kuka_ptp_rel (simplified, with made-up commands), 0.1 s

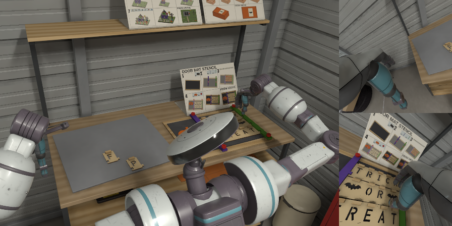R joints 126 88 -74 101 75 -73 29, 684 -639 153, 1 -1 -100, 96 -27 1, 50, tips 21 23 153, 30 93 155, 6 93 155. L joints 26 84 61 130 89 -110 46, 455 476 303, 0 1 -100, -97 -26 0, 119, tips 21 14 152, 30 -130 154, 6 -130 154. Torso joints 291. Base. Camera -449 439 1021, 75 -40 -53, -44 -90 6

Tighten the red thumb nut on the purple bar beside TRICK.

R: PTP_REL {A1 0.96, A2 1.78, A3 -0.10, A4 -0.88, A5 2.97, A6 0.01, A7 -5.24}
R: GRIP(49.8)
L: PTP_REL {A1 0.11, A2 0.22, A3 0.10, A4 -0.18, A5 0.16, A6 -0.03, A7 0.01}
SET_torso({t1 -2.1})
